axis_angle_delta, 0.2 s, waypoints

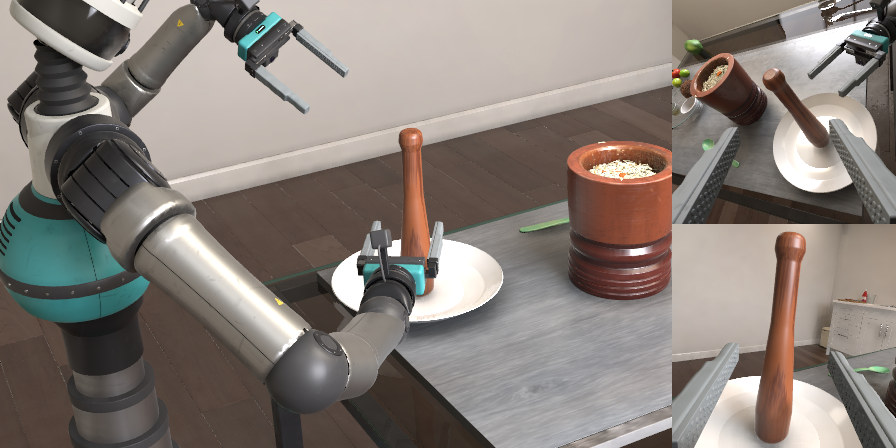R 455 -25 158, 59 81 9, 81 -59 1, 80. L 419 172 330, 47 -70 -54, -88 -29 -38, 80. Camera -196 -1341 878, 34 83 -43, 91 -41 -7

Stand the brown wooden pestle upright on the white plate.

right position: -1.3 -1.5 2.4; rotation: -0.77 0.63 0.08 6.0
left position: 0.0 0.0 0.0; rotation: 0.78 0.22 0.59 0.1
